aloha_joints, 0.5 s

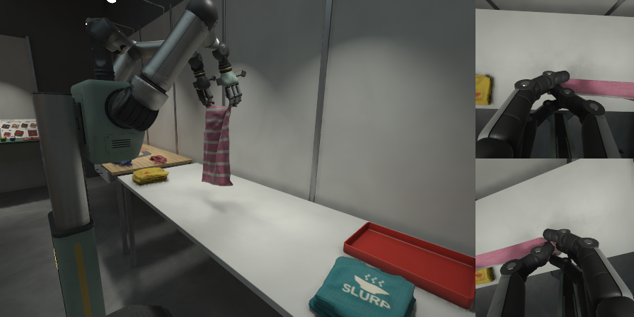R joints 149 20 -120 93 -74 35 -98, 564 -122 554, 35 0 -94, -22 -97 -8, 1, tips 0 -10 144, 23 -6 141, 0 9 148, -23 -3 144. L joints 149 17 -121 90 -71 37 -113, 572 104 553, 34 -1 -94, -4 -100 0, 0, tips 0 3 142, 23 10 141, 0 -12 149, -23 11 141. Torso joints 808. Base. Camera -182 -975 533, 66 72 -22, 74 -67 1
[2.595, 0.296, -2.113, 1.575, -1.245, 0.648, -1.968, 0.00, 0.000, 0.003, 0.142, 0.023, 0.010, 0.141, 0.000, -0.012, 0.149, -0.023, 0.011, 0.141, 2.600, 0.345, -2.092, 1.620, -1.288, 0.620, -1.713, 0.01, 0.000, -0.010, 0.144, 0.023, -0.006, 0.141, 0.000, 0.009, 0.148, -0.023, -0.003, 0.144, 0.808, 0.000, 0.000, 0.000]

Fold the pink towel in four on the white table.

[2.611, 0.311, -2.101, 1.605, -1.251, 0.646, -1.953, 0.00, 0.000, -0.012, 0.133, 0.023, 0.010, 0.141, 0.000, 0.008, 0.140, -0.023, 0.012, 0.141, 2.616, 0.356, -2.079, 1.647, -1.295, 0.620, -1.697, 0.00, 0.000, 0.010, 0.132, 0.023, -0.007, 0.140, 0.000, -0.008, 0.140, -0.023, -0.009, 0.140, 0.808, 0.088, -0.005, -0.001]
